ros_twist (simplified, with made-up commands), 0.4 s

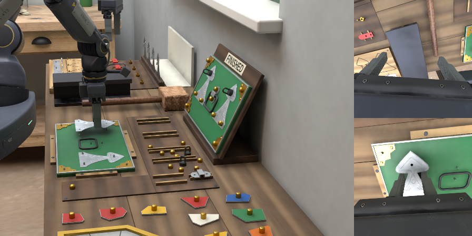R 353 127 38, 1 0 -100, 33 -95 0, 34. L 330 451 228, 0 0 -100, 0 -100 0, 110. Base. Camera 775 -1411 590, -12 94 -32, 99 13 1

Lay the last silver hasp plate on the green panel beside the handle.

right_twist: {linear: {x: -0.001, y: 0.000, z: -0.008}, angular: {x: 0.00, y: 0.00, z: 0.00}}
right_gripper: {position: 0.027}
left_twist: {linear: {x: 0.001, y: 0.001, z: -0.001}, angular: {x: 0.00, y: 0.00, z: 0.00}}
left_gripper: {position: 0.110}
cmd_vel: {linear: {x: 0.000, y: 0.000}, angular: {z: 0.000}}
